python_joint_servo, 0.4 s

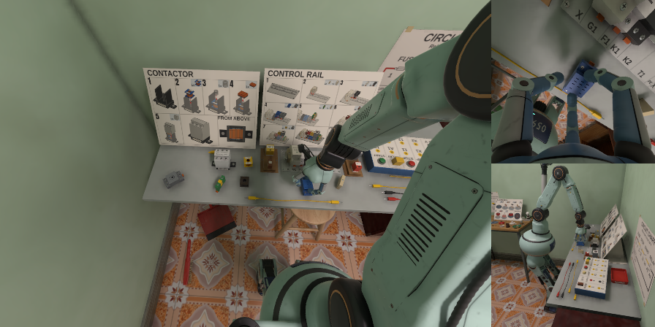R joints 4 19 133 18 22 64, 333 5 42, -1 11 -99, 10 -99 -11, 38, tips 0 -25 145, 26 13 146, -25 12 146. Torso joints 288. Base. Camera 39 213 673, 51 2 -86, 4 -100 0
arm.servo_j([0.063, 0.339, 2.323, 0.312, 0.388, 1.116])
arm.gripper.move(0.038)
arm.move_thumb(0.000, -0.025, 0.145)
arm.move_index(0.026, 0.013, 0.146)
arm.move_middle(-0.025, 0.012, 0.146)
torso.move(0.288)
base.move(0.000, 0.000, 0.000)

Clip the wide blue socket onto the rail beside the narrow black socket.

arm.servo_j([0.079, 0.255, 2.199, 0.169, 0.633, 0.781])
arm.gripper.move(0.023)
arm.move_index(0.021, 0.012, 0.145)
arm.move_middle(-0.020, 0.011, 0.145)
